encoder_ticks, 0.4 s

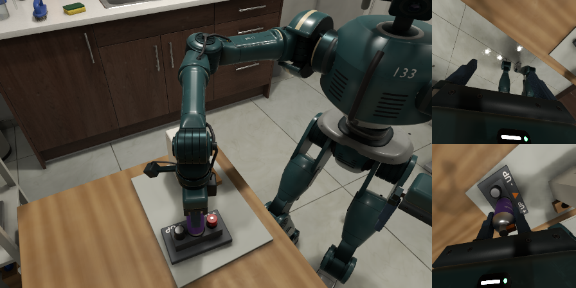R joints 97 24 -102 70 -82 84 -94, 569 -145 120, 1 -1 -100, -66 -75 0, 39. L joints 116 52 -98 106 109 -98 54, 425 231 250, 0 0 -100, 0 -100 0, 110. Torso joints 347. Base. Camera 834 153 705, -54 -49 -68, -67 74 1
3155,2323,892,2841,1118,3008,981,39,3369,2638,934,3255,3288,936,2668,110,347,0,0,2048

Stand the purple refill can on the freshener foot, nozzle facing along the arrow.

3144,2327,890,2847,1112,2993,986,27,3369,2639,934,3255,3288,936,2668,110,347,0,0,2048
